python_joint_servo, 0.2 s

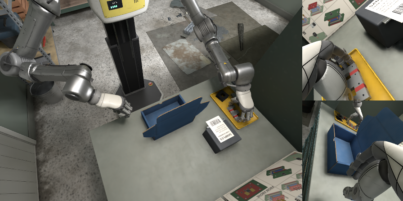R joints 16 56 -34 127 60 -53 -10, 519 -206 132, 11 10 -99, 46 87 14, 24, tips 15 30 134, 25 70 135, 7 71 135, -11 71 131. L joints 28 29 -22 75 26 -57 17, 734 339 19, 0 0 -100, -100 9 0, 79, tips 11 -4 134, 25 -99 136, 6 -99 135, -11 -99 132. Torso joints 879. Base. Camera 876 -201 766, -47 19 -86, 43 90 -3
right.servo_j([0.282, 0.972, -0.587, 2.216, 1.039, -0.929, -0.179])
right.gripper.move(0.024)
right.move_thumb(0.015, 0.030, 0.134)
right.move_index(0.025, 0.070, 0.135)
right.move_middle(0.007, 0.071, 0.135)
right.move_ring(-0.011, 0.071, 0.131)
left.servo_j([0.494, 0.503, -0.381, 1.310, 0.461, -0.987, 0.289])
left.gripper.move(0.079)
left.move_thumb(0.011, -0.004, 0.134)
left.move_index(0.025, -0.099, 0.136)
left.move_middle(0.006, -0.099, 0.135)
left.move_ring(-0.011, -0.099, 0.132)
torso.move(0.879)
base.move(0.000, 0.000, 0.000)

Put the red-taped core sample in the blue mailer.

right.move_index(0.024, 0.070, 0.135)
left.servo_j([0.496, 0.504, -0.381, 1.312, 0.466, -0.995, 0.289])
left.gripper.move(0.064)
left.move_thumb(0.012, -0.030, 0.132)
left.move_index(0.024, -0.084, 0.136)
left.move_middle(0.006, -0.090, 0.135)
left.move_ring(-0.011, -0.095, 0.132)
